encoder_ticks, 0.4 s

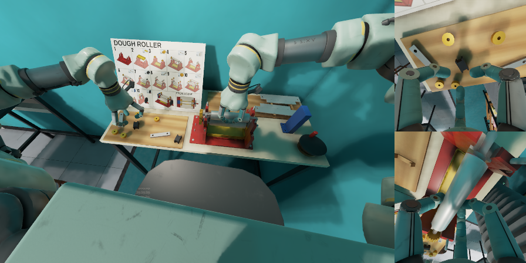R joints 109 20 -108 108 -102 88 55, 443 -45 113, 0 1 -100, -100 -5 0, 21, tips 0 -41 146, 9 4 144, -3 4 145. L joints 95 70 -98 117 -123 104 -55, 412 367 66, 0 0 -100, 36 -93 0, 40, tips 0 28 132, 24 -14 132, -24 -14 132. Torso joints 308. Base. Camera 97 15 511, 56 10 -83, 18 -98 0
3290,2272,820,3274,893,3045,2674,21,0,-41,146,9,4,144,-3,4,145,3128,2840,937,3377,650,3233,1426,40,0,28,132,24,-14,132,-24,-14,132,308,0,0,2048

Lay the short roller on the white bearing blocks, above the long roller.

3286,2273,820,3275,889,3041,2677,7,0,-20,140,4,-6,139,6,-10,137,3128,2840,937,3376,650,3232,1426,40,0,28,132,24,-15,132,-25,-14,132,308,0,0,2048
